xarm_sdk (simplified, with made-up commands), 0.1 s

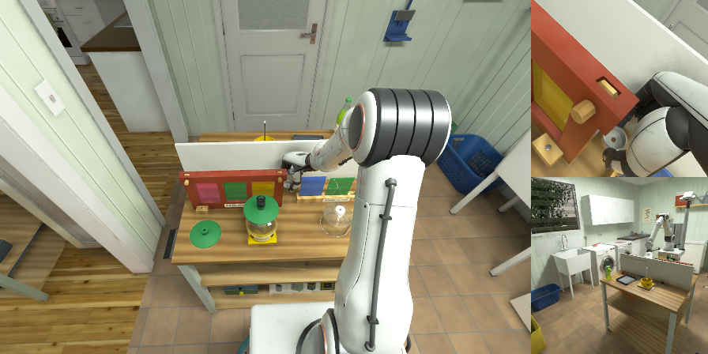R 655 36 77, -4 12 -99, 94 34 0, 22, tips 21 37 176, 22 98 178, 9 63 93, -14 59 83, -31 58 75. Base. Camera 21 153 827, 67 -3 -74, -4 -100 0
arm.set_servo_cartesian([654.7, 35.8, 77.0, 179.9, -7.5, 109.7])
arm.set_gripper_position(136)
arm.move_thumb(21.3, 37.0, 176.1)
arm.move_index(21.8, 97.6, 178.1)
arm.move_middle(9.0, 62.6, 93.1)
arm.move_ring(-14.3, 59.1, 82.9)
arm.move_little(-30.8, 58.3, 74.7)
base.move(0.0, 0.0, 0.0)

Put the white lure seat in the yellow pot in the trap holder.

arm.set_servo_cartesian([654.5, 36.1, 110.1, 180.2, -7.6, 109.7])
arm.set_gripper_position(46)
arm.move_thumb(21.3, 40.7, 175.5)
arm.move_index(22.6, 93.5, 176.7)
arm.move_middle(9.0, 62.7, 93.0)
arm.move_ring(-14.6, 59.4, 82.8)
arm.move_little(-30.3, 58.4, 74.4)
